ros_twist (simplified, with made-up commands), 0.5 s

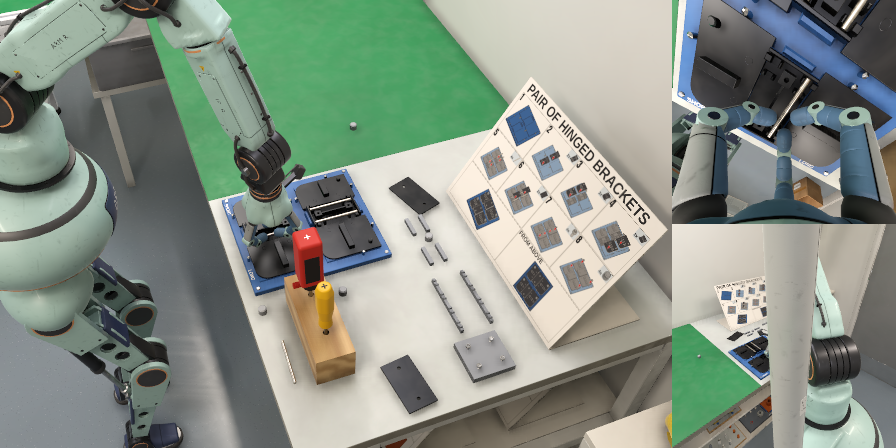R 369 -191 830, 3 17 -98, -1 -99 -17, 19, tips 0 -18 133, 15 8 133, -15 9 133. Base. Camera 152 -1147 1927, 24 63 -74, 93 -36 -1

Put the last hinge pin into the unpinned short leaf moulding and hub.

twist: {linear: {x: -0.043, y: -0.052, z: 0.100}, angular: {x: -0.07, y: -0.14, z: 0.39}}
gripper: {position: 0.044}
thumb: {thumb_x: 0.000, thumb_y: -0.005, thumb_z: 0.000}
index: {index_x: 0.006, index_y: 0.004, index_z: -0.002}
middle: {middle_x: -0.006, middle_y: 0.004, middle_z: 0.000}
cmd_vel: {linear: {x: 0.000, y: 0.000}, angular: {z: 0.000}}
